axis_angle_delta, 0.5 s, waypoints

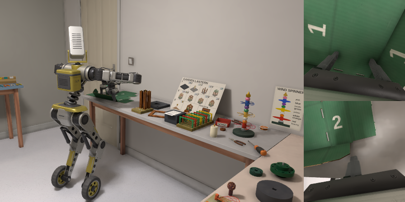R 314 -173 34, 28 -2 -96, -8 -100 0, 0. L 467 51 15, 0 0 -100, -100 6 0, 94. Base. Camera -1573 -1527 620, 86 44 -25, 46 -89 4

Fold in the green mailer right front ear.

right position: 5.3 2.4 -0.7; rotation: -0.07 -0.99 -0.09 9.7; gripper: 0.1
left position: -0.1 0.2 -1.8; rotation: 0.21 0.02 -0.98 0.7; gripper: 9.4
base: 0.0 0.0 0.0
